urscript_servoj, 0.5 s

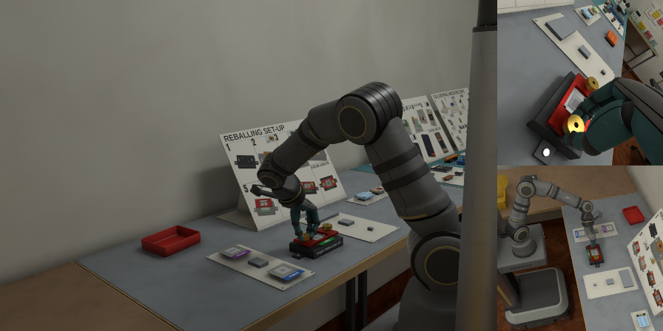R joints -32 22 -38 108 -29 58 106, 452 -113 49, 0 0 -100, -5 -100 0, 17, tips 9 24 104, 16 54 105, 4 54 106. Torso joints 390. Base. Camera -260 732 487, 71 -67 -23, -69 -72 -5
servoj([-0.5584, 0.3783, -0.6622, 1.8836, -0.5047, 1.0043, 1.8421])
rq_move(201)
set_thumb([0.009, 0.024, 0.104])
set_index([0.016, 0.054, 0.105])
set_middle([0.004, 0.054, 0.106])
set_torso([0.390])
set_base([0.000, 0.000, 0.0000])

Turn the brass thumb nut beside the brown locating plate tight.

servoj([-0.5581, 0.3785, -0.6618, 1.8823, -0.5015, 1.0077, 1.8433])
rq_move(169)
set_thumb([0.010, 0.017, 0.104])
set_index([0.015, 0.061, 0.105])
set_middle([0.004, 0.060, 0.106])
set_base([0.000, 0.000, 0.0001])
